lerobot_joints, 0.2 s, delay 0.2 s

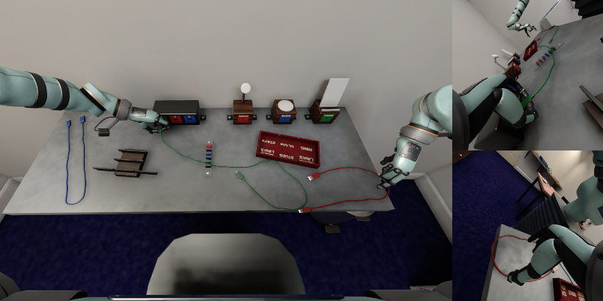R joints 29 83 -28 93 160 -135 -83, 347 -447 52, 0 0 -100, -86 51 0, 49, tips 13 -3 104, 13 81 105, 5 36 63. L joints 102 63 -133 85 5 50 44, 515 222 29, 2 -24 -97, -12 96 -24, 3, tips 16 -29 89, 15 -52 91, 5 -38 52. Torso joints 208. Base. Head 0 50. Camera 155 0 513, 50 0 -86, 0 -100 0
{"right_j1.pos": 29.0, "right_j2.pos": 82.6, "right_j3.pos": -28.3, "right_j4.pos": 92.6, "right_j5.pos": 159.6, "right_j6.pos": -135.0, "right_j7.pos": -82.7, "right_grip.pos": 60, "right_thumb_x.pos": 12.6, "right_thumb_y.pos": -2.5, "right_thumb_z.pos": 103.5, "right_index_x.pos": 12.9, "right_index_y.pos": 81.1, "right_index_z.pos": 104.6, "right_middle_x.pos": 5.2, "right_middle_y.pos": 36.1, "right_middle_z.pos": 62.6, "left_j1.pos": 102.0, "left_j2.pos": 62.6, "left_j3.pos": -132.9, "left_j4.pos": 84.5, "left_j5.pos": 5.3, "left_j6.pos": 49.8, "left_j7.pos": 43.7, "left_grip.pos": 3, "left_thumb_x.pos": 15.6, "left_thumb_y.pos": -29.3, "left_thumb_z.pos": 89.0, "left_index_x.pos": 15.0, "left_index_y.pos": -51.6, "left_index_z.pos": 90.6, "left_middle_x.pos": 5.4, "left_middle_y.pos": -37.7, "left_middle_z.pos": 52.3, "t1.pos": 208.4, "forward.pos": 0.0, "left.pos": 0.0, "turn_left.pos": 0.0, "pan.pos": -0.1, "tilt.pos": 49.9}

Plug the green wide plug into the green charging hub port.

{"right_j1.pos": 28.9, "right_j2.pos": 82.6, "right_j3.pos": -28.3, "right_j4.pos": 92.6, "right_j5.pos": 159.6, "right_j6.pos": -135.0, "right_j7.pos": -82.7, "right_grip.pos": 61, "right_thumb_x.pos": 13.3, "right_thumb_y.pos": -2.9, "right_thumb_z.pos": 104.2, "right_index_x.pos": 12.9, "right_index_y.pos": 81.0, "right_index_z.pos": 104.6, "right_middle_x.pos": 5.2, "right_middle_y.pos": 36.1, "right_middle_z.pos": 62.7, "left_j1.pos": 98.6, "left_j2.pos": 59.7, "left_j3.pos": -128.6, "left_j4.pos": 75.8, "left_j5.pos": -5.3, "left_j6.pos": 60.6, "left_j7.pos": 43.2, "left_grip.pos": 0, "left_thumb_x.pos": 17.0, "left_thumb_y.pos": -47.2, "left_thumb_z.pos": 80.3, "left_index_x.pos": 20.6, "left_index_y.pos": -30.8, "left_index_z.pos": 72.0, "left_middle_x.pos": 5.5, "left_middle_y.pos": -37.2, "left_middle_z.pos": 52.7, "t1.pos": 208.7, "forward.pos": 0.1, "left.pos": -0.2, "turn_left.pos": 0.0, "pan.pos": -0.1, "tilt.pos": 49.9}
